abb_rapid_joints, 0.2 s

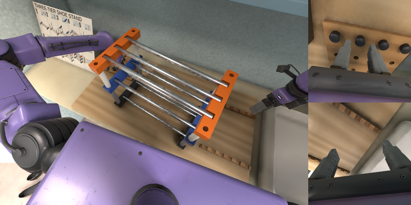R joints 130 70 49 111 70 100 -32, 460 -341 175, 0 0 -100, 59 -80 0, 94. L joints 118 68 43 101 -69 -69 43, 519 386 67, 17 -2 -98, 9 100 0, 38. Torso joints 739. Base. Head 20 64. Camera 109 21 634, 41 15 -90, 34 -94 0
T_ROB_R: MoveAbsJ [130.4,70.1,48.9,111.3,70.1,100.5,-31.7], vmax, fine, tool0;
T_ROB_R: g_MoveTo 94.0;
T_ROB_L: MoveAbsJ [118.3,67.7,42.6,101.0,-68.7,-68.7,43.5], vmax, fine, tool0;
T_ROB_L: g_MoveTo 37.7;
Set_torso [739.2];
Set_base [0.0,0.0,0.0];
Set_head [20.0,63.9];

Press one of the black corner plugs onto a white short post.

T_ROB_R: MoveAbsJ [130.3,70.1,48.9,111.3,69.9,100.2,-31.5], vmax, fine, tool0;
T_ROB_L: MoveAbsJ [118.3,67.6,42.6,100.9,-68.7,-68.7,43.4], vmax, fine, tool0;
